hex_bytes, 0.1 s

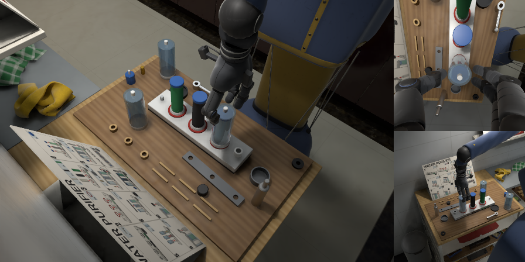R 92 570 475, 1 100 1, 66 -2 75, 57, tips 0 -40 176, 15 39 178, -15 39 178. Camera 760, 3 82 58, 100 -4 0

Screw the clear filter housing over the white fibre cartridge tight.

7F87FE7F67F9806598A14800800800800800800800800800
